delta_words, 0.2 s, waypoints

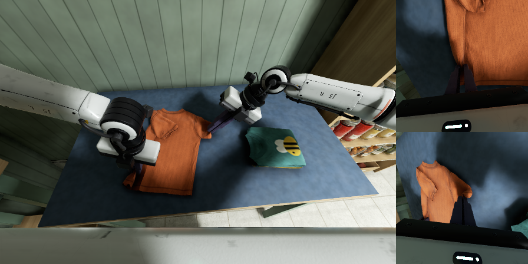R 51 448 337, -55 83 4, 82 55 -17, 2. L -196 458 185, -25 97 3, 96 26 -11, 11. Base. Head 0 54. Camera 480, 0 81 58, 100 0 0

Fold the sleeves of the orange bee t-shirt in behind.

R right 0 tipaway 0 close 2 L right 2 tipleft 2 close 4 B500500500
